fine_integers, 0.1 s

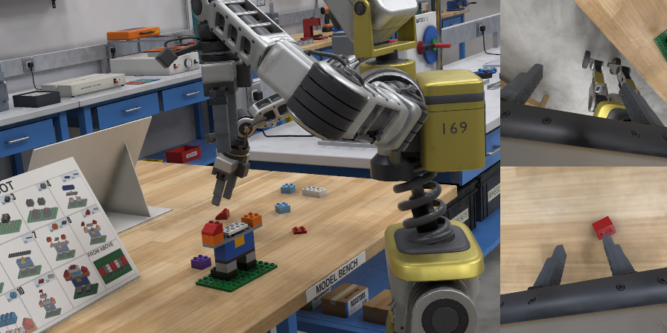R 443 -490 69, 35 -12 -93, -34 -94 0, 54. L 310 290 380, 0 0 -100, 0 -100 0, 110. Base. Camera 144 1558 628, 10 -97 -23, -99 -9 -8
44316,-49039,6856,29821,-5259,5690,5370,31039,29029,38009,31412,21,-1,11000,0,0,0

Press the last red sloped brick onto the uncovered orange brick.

44898,-51465,5650,30231,-3178,6209,5370,31058,29034,37998,31416,21,-7,11000,-1,4,3
